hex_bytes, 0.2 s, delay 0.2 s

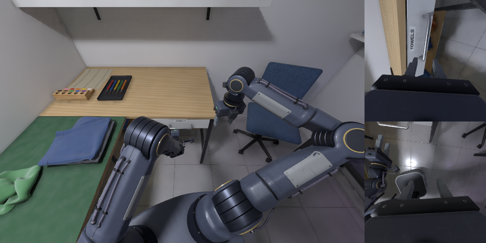R 187 465 401, -3 100 5, 98 2 19, 60. L -41 695 505, -4 56 83, 5 83 -56, 40. Base. Head -20 49. Camera 1461, 0 75 66, 100 0 0

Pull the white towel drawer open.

7D383E7F07F27EA79C74B83180D8978188218209CA800800800800800
